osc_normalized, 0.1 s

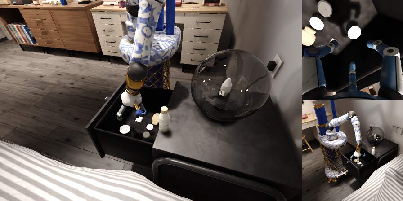R 460 77 152, 2 -31 -95, 23 -93 30, 80, tips 0 -48 147, 42 24 147, -42 24 147. Camera 889 367 668, -70 -27 -66, -32 95 -5

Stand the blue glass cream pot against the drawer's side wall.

[0.039, -0.016, -0.101, 0.000, -0.016, -0.100, -0.14, 0.000, 0.000, 0.000, 0.000, 0.000, 0.000, 0.000, 0.000, 0.000]
